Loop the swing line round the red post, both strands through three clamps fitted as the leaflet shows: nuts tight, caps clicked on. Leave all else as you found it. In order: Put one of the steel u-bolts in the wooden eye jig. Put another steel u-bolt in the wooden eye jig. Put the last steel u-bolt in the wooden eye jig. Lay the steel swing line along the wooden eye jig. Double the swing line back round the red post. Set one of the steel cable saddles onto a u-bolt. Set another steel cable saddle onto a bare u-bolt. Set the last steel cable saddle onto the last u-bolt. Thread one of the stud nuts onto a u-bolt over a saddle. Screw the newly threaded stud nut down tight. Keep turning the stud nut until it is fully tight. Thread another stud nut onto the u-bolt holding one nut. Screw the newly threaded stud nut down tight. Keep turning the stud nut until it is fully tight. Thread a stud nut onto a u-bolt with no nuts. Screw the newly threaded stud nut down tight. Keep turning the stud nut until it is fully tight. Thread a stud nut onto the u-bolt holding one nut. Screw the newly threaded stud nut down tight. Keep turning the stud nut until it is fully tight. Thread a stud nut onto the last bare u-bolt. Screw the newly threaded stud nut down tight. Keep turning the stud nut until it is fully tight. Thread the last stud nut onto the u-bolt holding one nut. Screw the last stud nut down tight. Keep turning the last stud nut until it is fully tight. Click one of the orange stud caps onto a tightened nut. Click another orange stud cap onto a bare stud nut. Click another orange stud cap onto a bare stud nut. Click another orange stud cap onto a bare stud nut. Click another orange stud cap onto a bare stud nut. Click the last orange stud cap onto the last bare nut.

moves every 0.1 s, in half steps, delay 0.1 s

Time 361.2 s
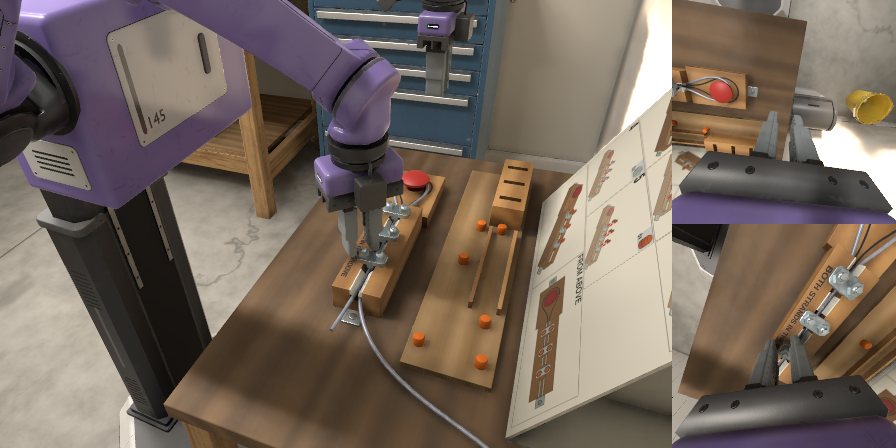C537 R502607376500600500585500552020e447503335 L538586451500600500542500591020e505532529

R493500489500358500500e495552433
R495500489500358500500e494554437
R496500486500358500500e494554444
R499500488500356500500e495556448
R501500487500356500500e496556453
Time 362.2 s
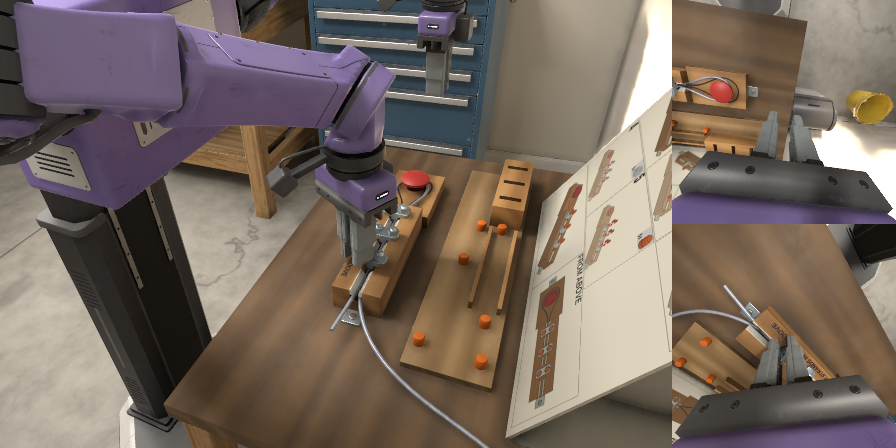C537 R502607372500600500441500580012e446521317 L538586451500600500542500591020e505532529

R497500511500626500500e503452536
R499500513500640500500e505448542
R501500512500642500500e507446550
R503500512500644500500e506446554
R507500511500644500500e506448561
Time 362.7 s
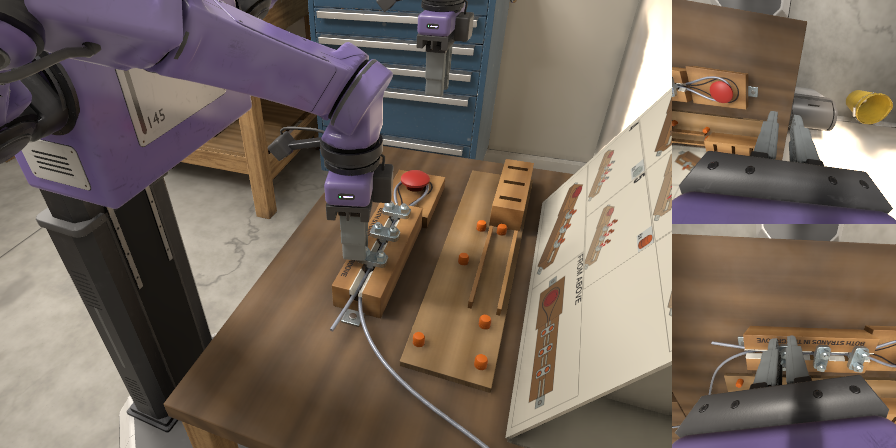C537 R501607374500600500527500596012e446512324 L538586451500600500542500591020e505532529

R508500508500644500500e505450565
R510500508500642500500e506454569
R510500506500634500500e505458567
R509500502500596500500
R504500499500544500510
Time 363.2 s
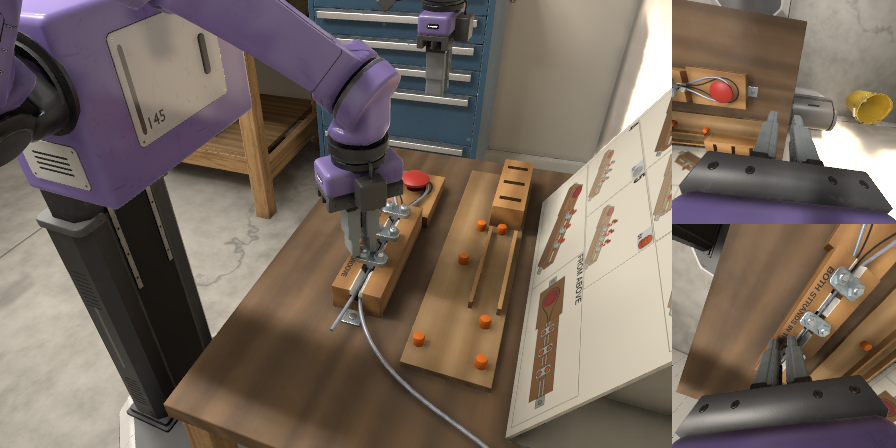C537 R503607376500600500598500521012e448500340 L538586451500600500542500591020e505532529

R497500497500470500508
R491500496500412500500e496526453
R488500495500374500500e495542433
R490500492500360500500e493550427
R493500489500358500500e493552434
